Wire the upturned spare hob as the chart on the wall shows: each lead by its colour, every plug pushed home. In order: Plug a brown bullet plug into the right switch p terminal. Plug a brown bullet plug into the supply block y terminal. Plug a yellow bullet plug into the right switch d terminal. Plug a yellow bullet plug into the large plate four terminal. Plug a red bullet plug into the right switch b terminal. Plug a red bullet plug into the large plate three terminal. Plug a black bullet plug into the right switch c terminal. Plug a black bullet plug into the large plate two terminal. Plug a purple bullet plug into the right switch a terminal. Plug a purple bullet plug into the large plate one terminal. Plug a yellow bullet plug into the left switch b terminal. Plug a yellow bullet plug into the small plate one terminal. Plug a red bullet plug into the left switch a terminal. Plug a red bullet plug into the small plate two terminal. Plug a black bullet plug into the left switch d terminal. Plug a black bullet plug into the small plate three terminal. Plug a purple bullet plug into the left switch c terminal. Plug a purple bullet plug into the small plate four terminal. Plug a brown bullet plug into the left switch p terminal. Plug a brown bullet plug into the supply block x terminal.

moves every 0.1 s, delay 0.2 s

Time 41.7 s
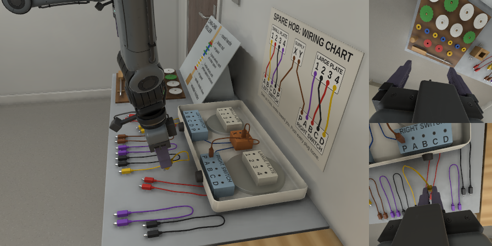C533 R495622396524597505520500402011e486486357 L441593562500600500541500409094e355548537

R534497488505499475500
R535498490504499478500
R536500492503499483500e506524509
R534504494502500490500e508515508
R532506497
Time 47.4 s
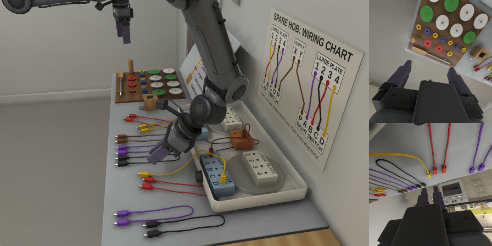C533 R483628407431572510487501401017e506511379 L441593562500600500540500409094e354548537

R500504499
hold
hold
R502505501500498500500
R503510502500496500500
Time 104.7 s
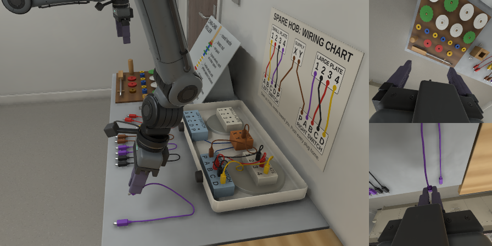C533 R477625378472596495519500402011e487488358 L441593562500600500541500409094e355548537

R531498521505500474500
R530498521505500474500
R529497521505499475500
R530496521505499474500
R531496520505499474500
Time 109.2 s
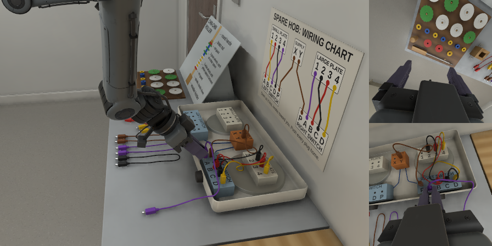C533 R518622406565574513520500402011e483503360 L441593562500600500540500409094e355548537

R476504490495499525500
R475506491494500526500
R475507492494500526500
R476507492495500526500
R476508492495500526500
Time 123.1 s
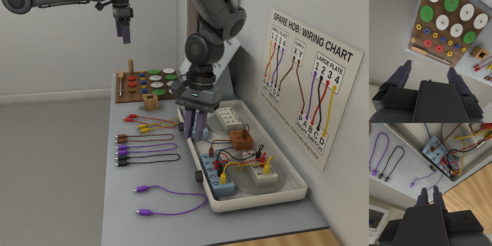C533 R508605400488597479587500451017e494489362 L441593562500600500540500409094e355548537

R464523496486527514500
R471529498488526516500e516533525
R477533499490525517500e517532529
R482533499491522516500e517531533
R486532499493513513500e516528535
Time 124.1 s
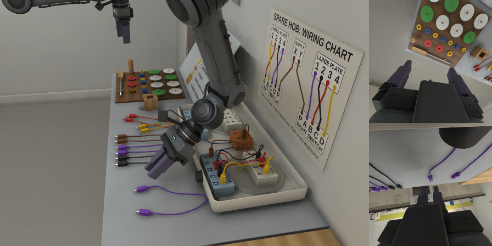C533 R482632397432568473537500407017e510519390 L441593562500600500540500409094e354548537

hold
hold
R495505498500501500500
R491510495
R489512494499501501500
R492512496
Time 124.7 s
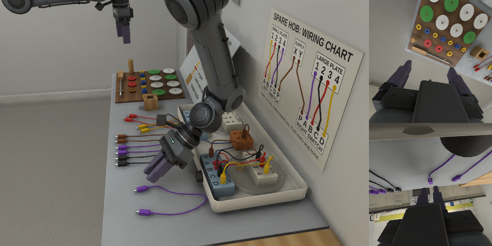C533 R481635396432569474536500407017e509520391 L441593562500600500540500409094e355548537

R494511498
R496508498
hold
hold
R501500500501500500483
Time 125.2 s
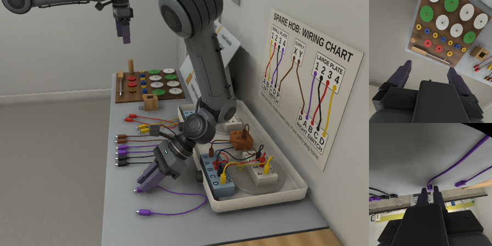C533 R477640394431568474535500407017e507525393 L441593562500600500540500409094e355548537

R500500500
hold
hold
hold
hold
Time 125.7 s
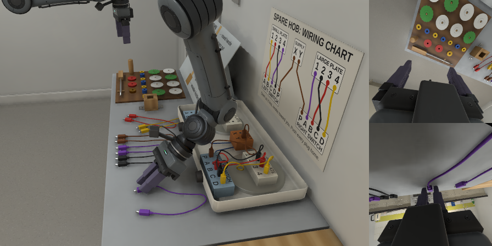C533 R477641394431568474536500407017e507525393 L441593562500600500540500409094e355548537

hold
hold
R502492500501501495500
R503485501503501489500
R505481500506502483500
R506482503508503479500
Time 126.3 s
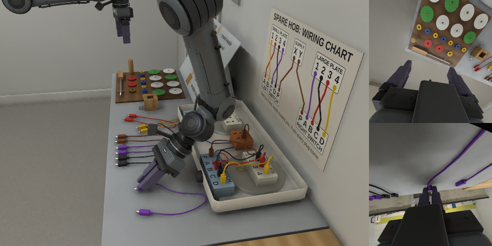C533 R477639394435572475535499406011e507523390 L441593563500600500540500409094e355548537

R508482503508503478500
R511482504508503478500
R515484505508503477500
R518486505508502477500
R522489506507502477500
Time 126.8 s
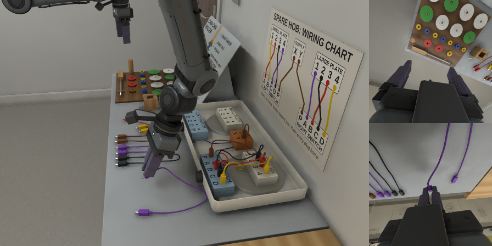C533 R482629396468594489530500405011e497501367 L441593562500600500540500409094e355548537

R524492507507503477500
R526494507507503476500
R527496506507502476500
R527497506506502476500
R527497507506502476500
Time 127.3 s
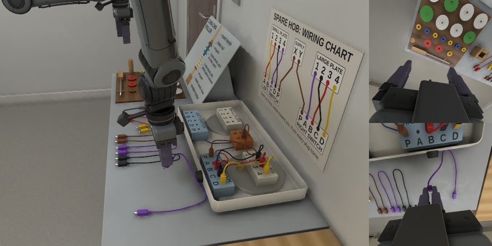C533 R495623399511599503525500403011e488488358 L441593562500600500540500409094e355548537

R526497507506502476500
R526497506505502476500
R526498508505502476500e506536512
R526499509504501478500
R527502510502500486500
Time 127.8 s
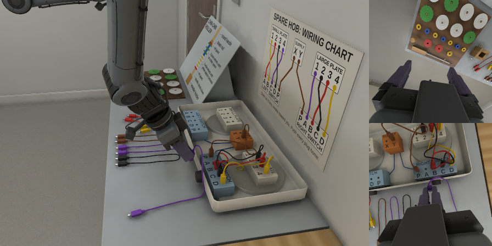C533 R510621403553584511520500402011e487494359 L441593562500600500540500409094e355548537

R525507510501500494500
R522509508
R515508505
R508504502
hold
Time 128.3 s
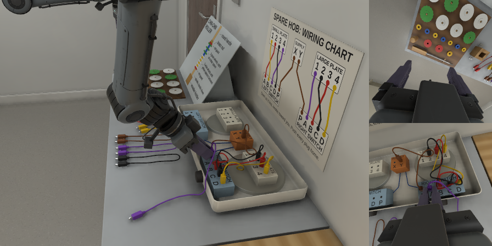C533 R523623408567573513520500402011e490506364 L441593562500600500540500409094e355548537

R500501500
hold
hold
R499502500
R499504500
R500504500
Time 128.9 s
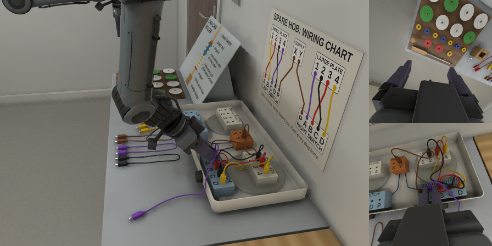C533 R524624408567573514520500402011e490506365 L441593562500600500540500409094e355548537

R500504500
R500505500
R500506500
R500506500
R500507500
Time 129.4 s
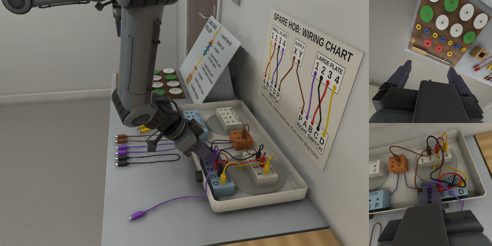C533 R524626408567573514520500402011e491508366 L441593562500600500540500409094e355548537

R500508500
R500509500
R500507500
hold
hold
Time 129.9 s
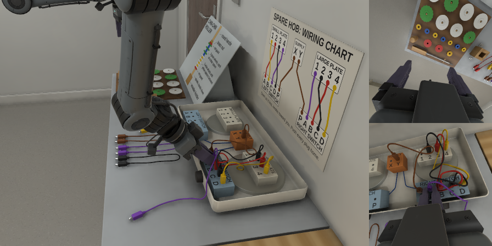C533 R524628408567573514520500402011e490510367 L441593562500600500540500409094e354548537

R500503500
R500501500499500502510
R500501500500500501506
hold
hold
hold
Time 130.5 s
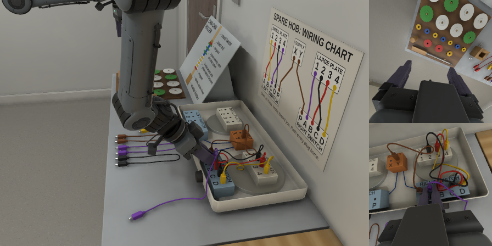C533 R524628408567573514520500402012e491510367 L441593562500600500540500409094e355549537

hold
hold
hold
R494491499
R486482496499500502500
R478481491497497512500
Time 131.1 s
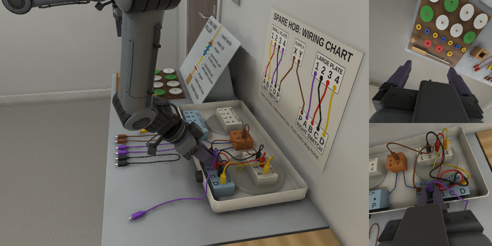C533 R524628408567573514520500402017e491510367 L441593562500600500540500409094e355548537

R473483488495495522500
R472486483494494526500
R469490480493493528500
R467493476491493530500
R467495472490493531500
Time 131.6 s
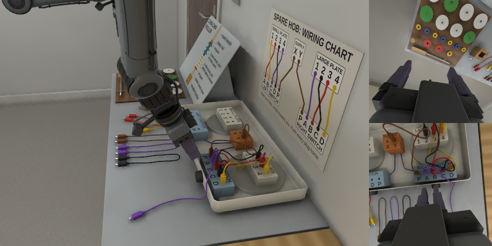C533 R510619402539592511527500404017e487489358 L441593562500600500540500409094e355548537

R467497470489493531500
R468498468488493530500
R469501469487493530500
R471506471486493530500
R475516476486493529500e533545527
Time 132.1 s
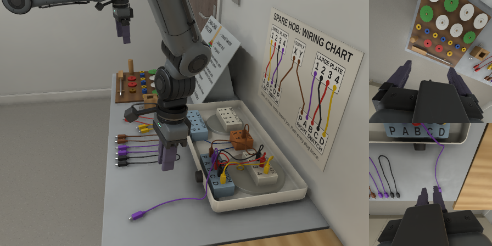C533 R492617386484598493540500408017e486482357 L441593562500600500540500409094e355548537

R481524481485493528500e537557539
R490526489486494525500e533560547
R493526495488495520500e527557551
R497523498492497512500e515541539
R500519500
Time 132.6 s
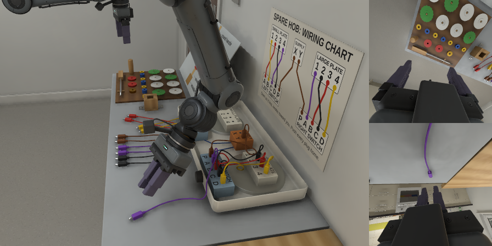C533 R482627375442574466551501414017e501507373 L441593562500600500540500409094e354548537

R500511499
hold
hold
hold
R496505497
R492510494
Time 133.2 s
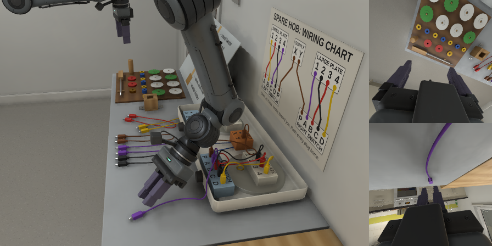C533 R481634375438568461553500415017e505519384 L441593562500600500540500409094e355548537

R490513493
R492513494
R495511496
R497508498
R499504499
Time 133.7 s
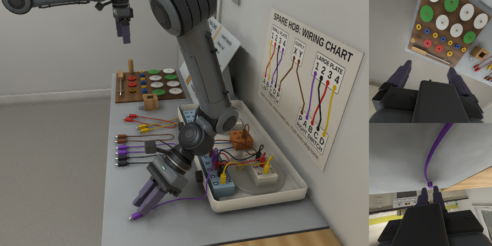C533 R478639372438568462553500415017e503522385 L441593562500600500540500409094e355548537

hold
R500500499
R500500500500500500483
hold
hold
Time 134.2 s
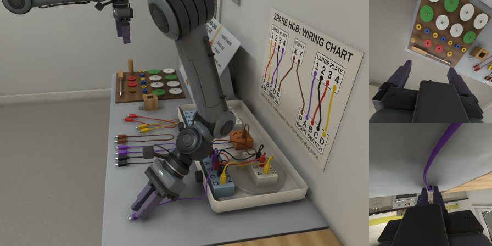C533 R477641372438568461553500415017e503524386 L441593562500600500540500409094e355548537

hold
hold
hold
R500488501
R499474503500502500500
R499462505500506500500
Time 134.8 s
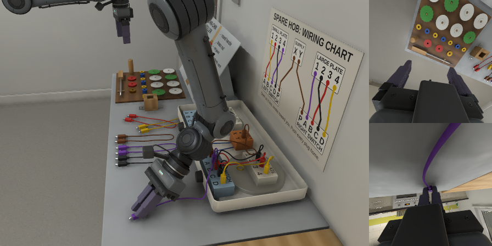C533 R477641372438568462553500415011e503524386 L441593562500600500540500409094e355548537

R499454507501508499500
R502451510505510491500
R507452514508511483500
R516457522509511480500
R526466532509510478500
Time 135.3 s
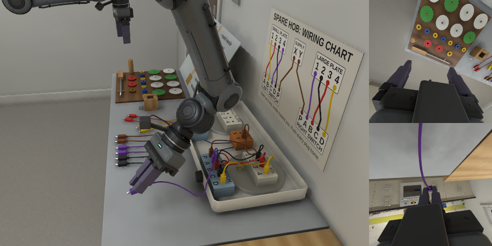C533 R477620375439573470543500410011e499504370 L441593562500600500540500409094e355548537

R534475539508508477500
R539482543508507477500
R543486545507506476500
R544486544506505475500
R543486542506506476500
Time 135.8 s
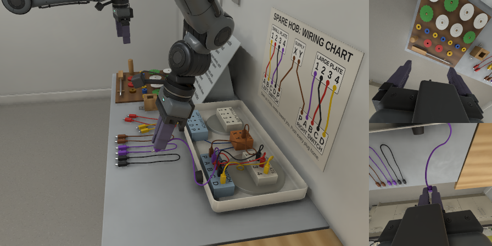C533 R492603393472595491527499404011e487481357 L441593562500600500541500409094e355548537

R542486540505508477500
R539489534504512479500
R537493527502516481500
R537498520501519482500
R539501516500519483500
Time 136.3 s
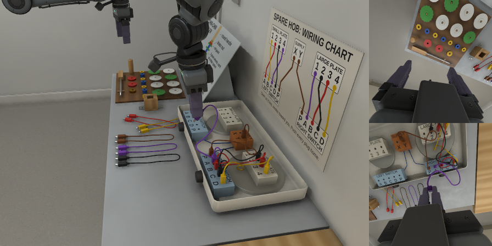C533 R515595415515599501512499401011e486479357 L441593562500600500540500409094e354548537

R540505510498518483500e523522517
R542509506496518483500e526526520
R542511502495519483500e526530524
R538514499494519484500
R537517498493519485500e520541532
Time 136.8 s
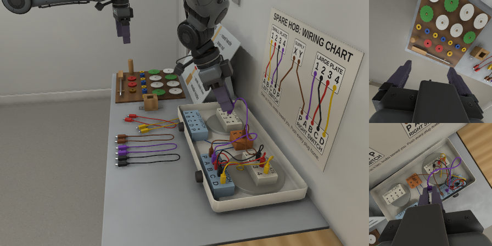C533 R537596423545589489476500403011e497491365 L441593562500600500540500409094e354548537

R534523498493518487500e507550530
R522534497496512493500e498540521
R511541496498505498500e496525511
R505537495e496515507
R499532495e495511504
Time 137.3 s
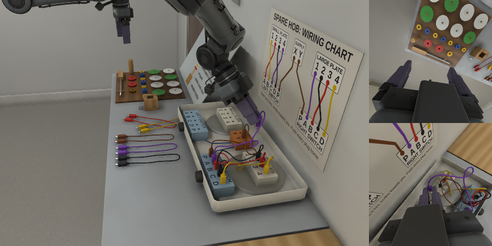C533 R556609422557574463446500416011e505513379 L441593563500600500540500409094e354548537

R494523494e495507500
R491514493
hold
R499501499
R500501500
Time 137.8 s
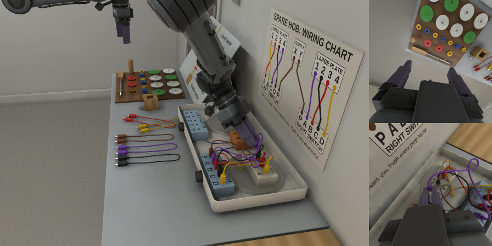C533 R555623419557573462445500416011e502519381 L441593562500600500540500409094e354548537

R499501499
hold
hold
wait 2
R500502500
R500504500
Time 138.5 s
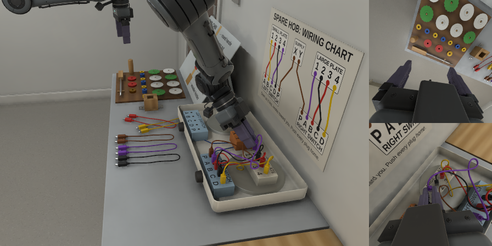C533 R554624419557573463445500416011e502518381 L441593562500600500540500409094e355548537

R500505500
R500505501
R500505501
R500506500
R500506500
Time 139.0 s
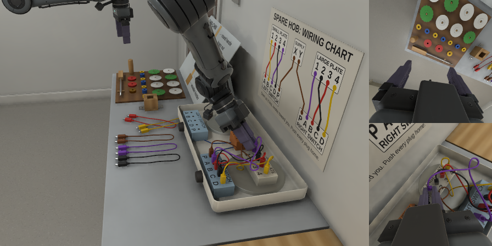C533 R554626419557573462445499416011e503519382 L441593562500600500540500409094e354548537

R500507500
R500508500
R500509500
R500507500
R500506500501500501500
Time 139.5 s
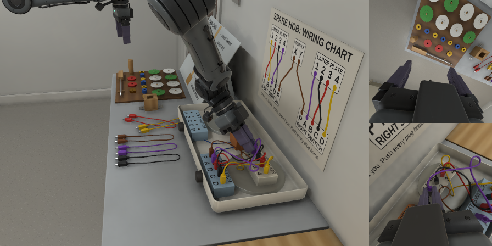C533 R554628419557573462445499416011e503520383 L441593562500600500540500409094e354548537

hold
hold
R500503500
R500501500501500501510
R500501500501500501506
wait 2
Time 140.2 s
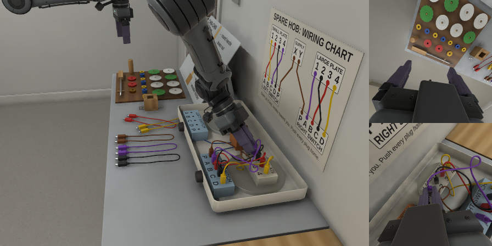C533 R554628419557573462445500417011e503521383 L441593562500600500540500409094e355548537

hold
hold
hold
hold
R494490504
R488479508
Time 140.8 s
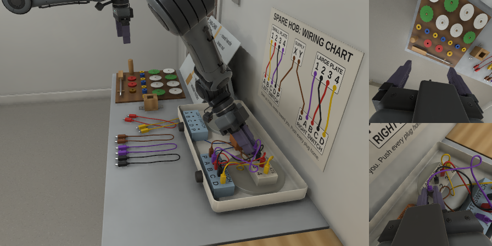C533 R554628419557573463445500417017e502521383 L441593562500600500540500409094e355548537

R485470510501497502500
R483465512503494505500
R485462512505489509500
R487462511507484513500
R481464506507482516500
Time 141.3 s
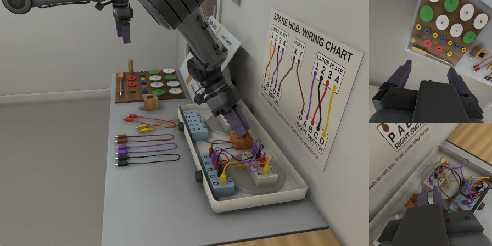C533 R547614424555578469451500413017e499516376 L441593562500600500540500409094e355548537

R471470501505481517500
R462480498504481518500
R456489495504482519500
R453495493502482519500
R453498492501482518500
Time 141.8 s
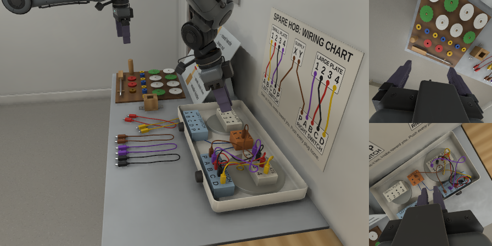C533 R532598426535594494484500401017e494498364 L441593562500600500540500409094e355548537

R457499492501483517500
R462499492499485515500
R470499494499488512500
R478499496499492508500
R488500496499496505500
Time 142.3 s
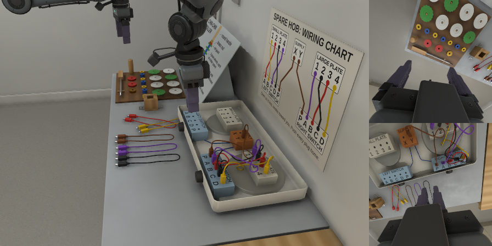C533 R511596422508600501513500401017e491486360 L441593562500600500540500409094e355548537

hold
hold
hold
B500501501
B503507502
B508517505
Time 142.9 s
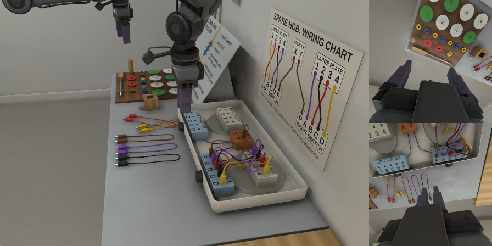C533 R505596421500600500520500402017e490486360 L441593562500600500540500409094e355548537

B513530508
B517541510
B521549512
B523554514
B523556515
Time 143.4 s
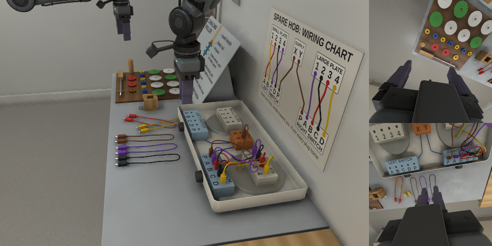C533 R506596432500600500522500402017e493486374 L439593573500600500542500409094e353548549

B522554514
R500500500 B521549513
B519543512
B514534509
B509522506
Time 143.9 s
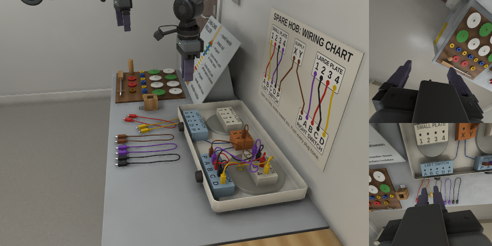C533 R507596473500600500528500404017e498486411 L433593609500600500547500412094e349548577

B504510503
hold
hold
hold
hold
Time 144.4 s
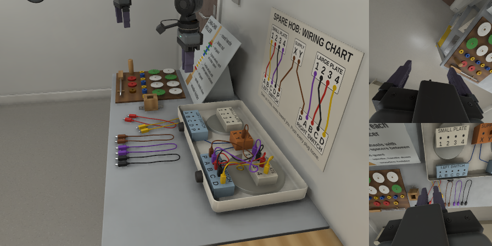C533 R508596487500600500530500405017e499486424 L430593621500600500549500413094e347548587

hold
R492505495499500504500
R483510489498499508500
R474515485496498512500
R468519481495498516500
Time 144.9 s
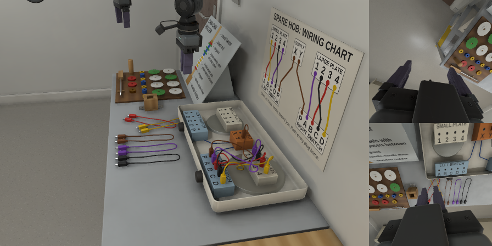C533 R505598485495600499530500405017e499486424 L430593621500600500549500413094e347548587

R461523476493498519500
R457526473492498522500
R460530476492498523500
R467534479492498522500
R477535486493498519500
